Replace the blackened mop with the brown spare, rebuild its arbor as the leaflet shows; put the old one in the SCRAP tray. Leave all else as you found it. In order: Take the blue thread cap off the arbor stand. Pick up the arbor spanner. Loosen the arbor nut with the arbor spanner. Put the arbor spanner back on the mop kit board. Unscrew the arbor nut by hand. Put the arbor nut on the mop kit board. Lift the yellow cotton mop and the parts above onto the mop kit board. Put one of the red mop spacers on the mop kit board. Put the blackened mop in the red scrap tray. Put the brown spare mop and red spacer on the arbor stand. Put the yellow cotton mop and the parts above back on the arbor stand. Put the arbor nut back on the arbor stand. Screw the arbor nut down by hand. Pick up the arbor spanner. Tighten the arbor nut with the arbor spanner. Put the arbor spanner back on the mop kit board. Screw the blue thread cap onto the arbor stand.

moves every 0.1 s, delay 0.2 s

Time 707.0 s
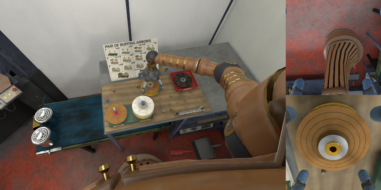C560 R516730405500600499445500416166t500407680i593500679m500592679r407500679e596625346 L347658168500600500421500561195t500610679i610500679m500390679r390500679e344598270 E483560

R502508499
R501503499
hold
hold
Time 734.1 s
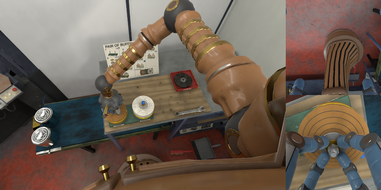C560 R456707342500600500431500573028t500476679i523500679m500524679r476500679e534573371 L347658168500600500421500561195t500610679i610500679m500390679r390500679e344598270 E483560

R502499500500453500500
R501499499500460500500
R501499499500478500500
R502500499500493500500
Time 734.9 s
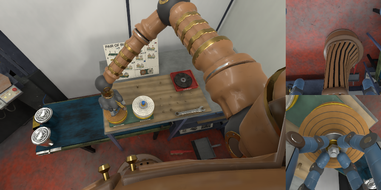C560 R456707342500600500401500488028t500476679i523500679m500524679r476500679e528566370 L347658168500600500421500561195t500610679i610500679m500390679r390500679e344598270 E483560

R501499499500507500500t500504500i495500500
R501499499500513500500t500504500i496500500m500496499r504500500e506511501
R502499499500527500500t500501499i496500498m500496498r503500498e519525503
R502500500500540500500t500503497i492500495m500492495r508500495e522527503
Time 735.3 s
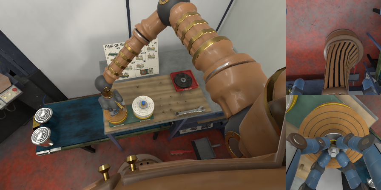C560 R456707342500600500400500494020t500479679i520500679m500519679r480500679e529566370 L347658168500600500421500561195t500610679i610500679m500390679r390500679e344598270 E483560

R502500500500545500500t500506496i489500493m500489493r511500493
R502500500501546500500i491501495r509500495
R502499499501547500500m498490494
R502499499500548500500m497490495r507500496e510518499
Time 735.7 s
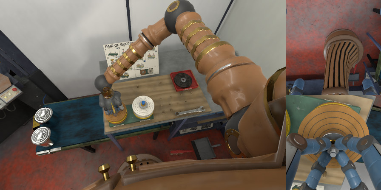C560 R456707342500600499411501546017t500481677i517499678m501517678r483500677e536576371 L347658168500600500421500561195t500610679i610500679m500390679r390500679e344598270 E483560

R502499499500548500500
R502499499501548500500i492500495
R502499499501548500500r508501496
R502499499500549501500e512521497
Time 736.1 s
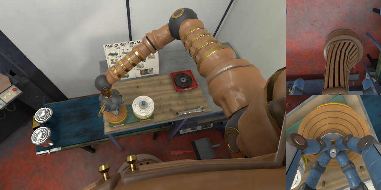C560 R456707342501600499465501594016t500481677i517500678m501517678r483499677e541582371 L347658168500600500421500561195t500610679i610500679m500390679r390500679e344598270 E483560

R501499499500550501500
R502498499500550500500
R501499499501549500500
R501499499501549500500e508524493
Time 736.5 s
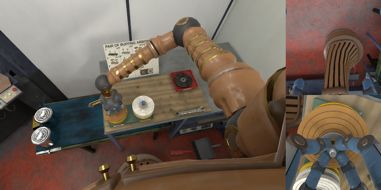C560 R456707342500600499539501592016t500481677i517500677m501517678r482499677e546591369 L347658168500600500421500561195t500610679i610500679m500390679r390500679e344598270 E483560

R501499499500549500500
R501499499500550500500
R501499499501550500500i493499496m497490494
R501499499501549500500
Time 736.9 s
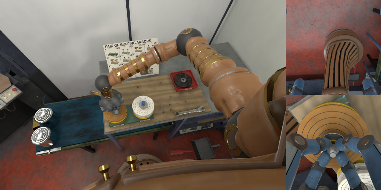C560 R456707342500600499592500540016t500481677i517500677m501517678r482500677e551601367 L347658168500600500421500561195t500610679i610500679m500390679r390500679e344598270 E483560

R501499499500549500500e508527488
R501499499500551500500
R501499499501552500500
R501499499501551500500
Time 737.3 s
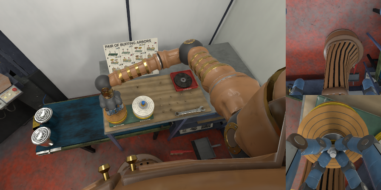C560 R456707342500600499594500465016t500481677i517500677m501517678r482500677e555611363 L347658168500600500421500561195t500610679i610500679m500390679r390500679e344598270 E483560

R501499499501551500500
R501499500501548500500
R501499500500544500500e500518488
R501499500500542500500t500506497i493499497m496489494
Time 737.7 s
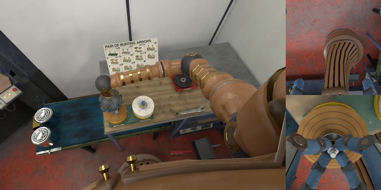C560 R456707342500600500540500408016t500481677i517500677m501517678r482500677e559623356 L347658168500600500421500561195t500610679i610500679m500390679r390500679e344599270 E483560

R501499500501546499500
R501499500501551499500
R501499500500554500500
R501499500500553500500
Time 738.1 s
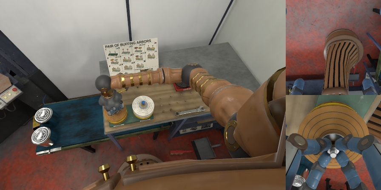C560 R456707342500600500473500404016t500482677i517500677m501517678r483500677e560633349 L347658168500600500421500561195t500610679i610500679m500390679r390500679e344599270 E483560

R502499500501535500500
R502499499501513500500
hold
hold
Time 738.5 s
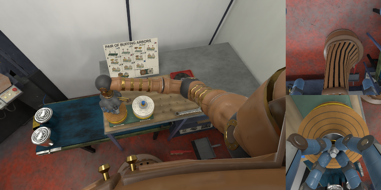C560 R456707342500600500416500445016t500482677i518500678m501518678r483500677e560644339 L347658168500600500421500561195t500610679i610500679m500390679r390500679e344598270 E483560

R501499500500500500500m496488494r507501497
Rt500505497i494498497m496490494r506501497
R502499500500499500500t500502499i497499499m498496498r502500499
R502499500500496500500t500499500i501500500m500501500r499500500
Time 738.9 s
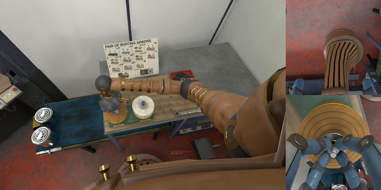C560 R456707342500600500415500447016t500482677i518500678m500517678r483500677e560644339 L347658168500600500421500561195t500610679i610500679m500390679r390500679e344598270 E483560

R501499500500479500500m500501500r499500500
R501499499500458500500t500498500i502500500m500502500r498500500
R501500499500447500500t500498500r498501500
R501499499500445500500i501499499
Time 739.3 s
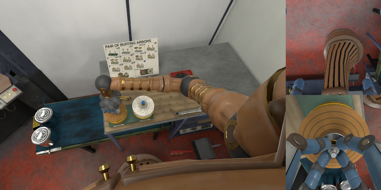C560 R456707343500600500429500429019t500481677i520501678m500519678r481499678e560642342 L347658168500600500421500561195t500610679i610500679m500390679r390500679e344599271 E483560

R502499499500446500500
R502499499499447500500e495472520
R502499499499448500500m500500499
R502499499499449501500i501500500m500501499r499500500
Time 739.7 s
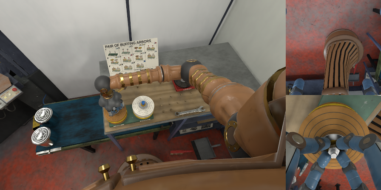C560 R456707342501600501505501400022t500479677i521500678m500521679r480500677e559628353 L347658168500600500421500561195t500610679i610500679m500390679r390500679e344599270 E483560

R501498499499449501500m500502500
R501499499500448500500r499500500
R501499500500448500500t500499501i502500501r498500501
R501499500499450501500t500498501m500501501e491477510
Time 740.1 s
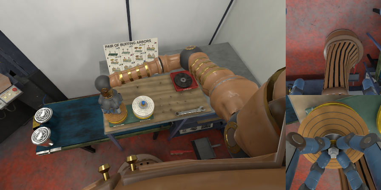C560 R456707342500600500575500434023t500479677i521500678m500522678r479500677e556615361 L347658168500600500421500561195t500610679i610500679m500390679r390500679e344599270 E483560

R502499499499451501500t500498501i502500501m500501501r498500501
R502499499499451500500
R501498500500451500500m500501500
R501499499500451500500e489480506
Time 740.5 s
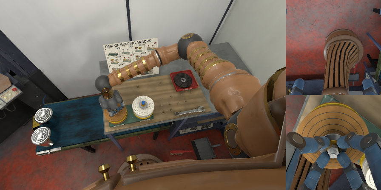C560 R456707342500600500600500506026t500477678i523500678m500523679r477500678e552604366 L347658168500600500421500561195t500610679i610500679m500390679r390500679e344599270 E483560

R501499499499450500500t500499500
R501499500499450500500
R502499500500451500500
R502499499500451501500
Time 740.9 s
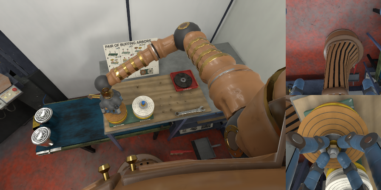C560 R456707342500600500568500574028t500477679i523500678m500524679r477500678e547594369 L347658168500600500421500561195t500610679i610500679m500390679r390500679e344599270 E483560

R501499499499452500500
R501499499499452500500e488487501
R501499499500453500500
R502499500500453500500
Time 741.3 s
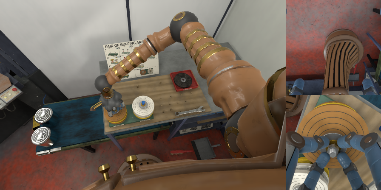C560 R456707342500600500499500600028t500476679i523500678m500524679r477500678e542585370 L347658168500600500421500561195t500610679i610500679m500390679r390500679e344598270 E483560

R501499500500453500500
R502499499500453500500
R501499499500453500500
R501499499500452500500
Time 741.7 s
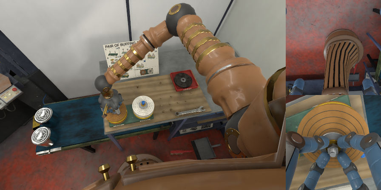C560 R456707342500600500433500574028t500476679i523500678m500524679r477500678e537578371 L347658168500600500421500561195t500610679i610500679m500390679r390500679e344598270 E483560

R501499500500452500500
R502499499499459500500e493493499
R501499500500478500500
R502500500500494500500
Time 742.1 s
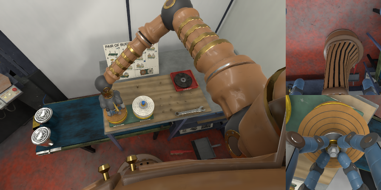C560 R456707342500600500401500511028t500476679i523500678m500524679r477500678e532571371 L347658168500600500421500561195t500610679i610500679m500390679r390500679e344598270 E483560

hold
R502499499500500500500
hold
Rt500503500i497500500m500496500r503500500
R501500499500502500500t500504500i496500500m500495500r504500500
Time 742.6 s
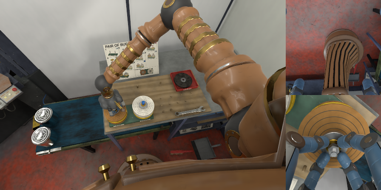C560 R456707342500600500400500498028t500476679i523500678m500524679r477500678e532570370 L347658168500600500421500561195t500610679i610500679m500390679r390500679e344598270 E483560

R502500499500504500500t500504500i496500500r504500500
R502499499500508500500t500504500i496500500m500496500r504500500
R502499499500516500500t500501499i497500498m500497498r503500498
R501499500500531500500t500503498i493500496m500493496r507500496
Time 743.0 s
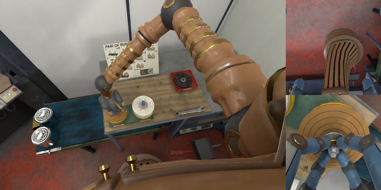C560 R456707342500600500400500503020t500480679i521500679m500520679r480500679e532571370 L347658168500600500421500561195t500610679i610500679m500390679r390500679e344598270 E483560

R501499500500543500500t500505496i489500493m500490494r510500494
R501499499501548500500
R501499499501549500500i491500495m499492496r507500496e510517500
R501499499500549501500
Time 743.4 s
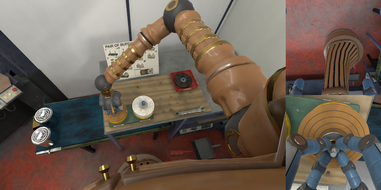C560 R456707342501600500415501552016t500481677i519500678m501517677r483500677e534574371 L347658168500600500421500561195t500610679i610500679m500390679r390500679e344598270 E483560

R501499499500549501500i492500496m498493496
R501498499500548500500
R501499499500548500500
R500499499501549500500
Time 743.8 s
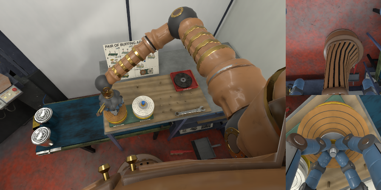C560 R456707342500600500474500596016t500481677i518500677m501516677r483500677e539581371 L347658168500600500421500561195t500610679i610500679m500390679r390500679e344598270 E483560

R501498499501549500500e511520497
R500498499500548501500
R500498500500548501500
R500499500501549500500
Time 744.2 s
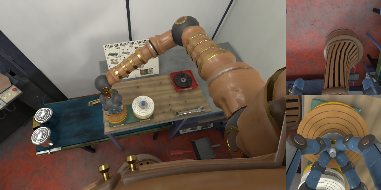C560 R456707342501600500546500589016t500481677i518500677m500516677r482500677e544588370 L347658168500600500421500561195t500610679i610500679m500390679r390500679e344598270 E483560

R500499500501549500500i494498497m500493496r509500495
R501498500501549500500
R500498500501549500500e510524492
R500499500500549501500
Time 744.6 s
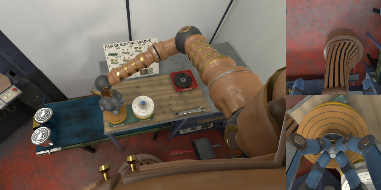C560 R456707342500600500594500533016t500481677i517500677m500517677r482500677e549597368 L347658168500600500421500561195t500610679i610500679m500390679r390500679e344599270 E483560

R501498500501550501500
R501498500501551500500m499491496
R500499500500551500500
R500499500500551500500m499491495
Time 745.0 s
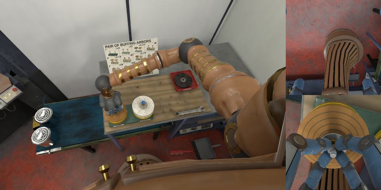C560 R456707342500600500591500458016t500482677i518500677m501518677r482500677e554608364 L347658168500600500421500561195t500610679i610500679m500390679r390500679e344599270 E483560

R501498500501551500500e505528485
R501498500501551500500
R501499500501552500500
R501499501501553500500m498490495r508500496
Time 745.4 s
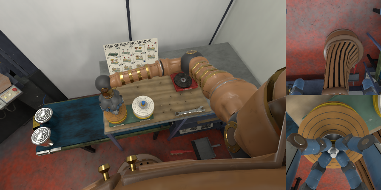C560 R456707342500600500534500406016t500482677i518500677m501518678r483500677e558620358 L347658168500600500421500561195t500610679i610500679m500390679r390500679e344598270 E483560

R501498500500553500500
R501498500500553500500m497490495
R501499500501553499500
R501498500501547499500i493499496r507500496e496527476
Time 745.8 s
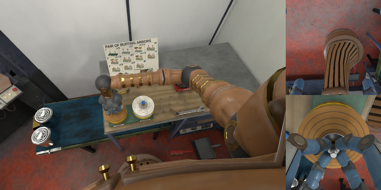C560 R456707342500600499455499411016t500482677i518500677m501518678r483500677e560633350 L347658168500600500421500561195t500610679i610500679m500390679r390500679e344598270 E483560

R501498500501526500500
hold
R502499500500500500500
Rr506501497
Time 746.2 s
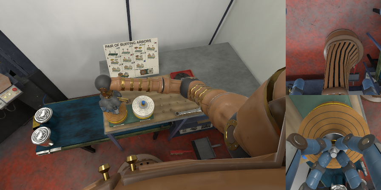C560 R456707343500600500415500447016t500482677i519500678m501518678r483500677e560643340 L347658168500600500421500561195t500610679i610500679m500390679r390500679e344598270 E483560

Rm497490494
hold
Rt500503499i495499498m498493497r504500498
R501498500501497500500t500501500i499500500m499498500r501500500
R501498500501489500500t500499500i501500500m500501500r499500500
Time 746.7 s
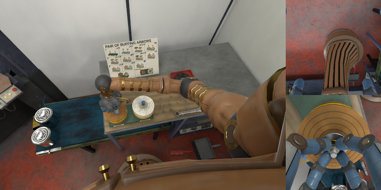C560 R456707343500600500415500447016t500482677i518500677m501518678r483500677e560643340 L347658168500600500421500561195t500610679i610500679m500390679r390500679e344598270 E483560

R501499499500469500500t500498500i501500500m500501500r498500500
R501499499500452500500i501499499m500501499
R502499499500446500500
R502499499499445500500
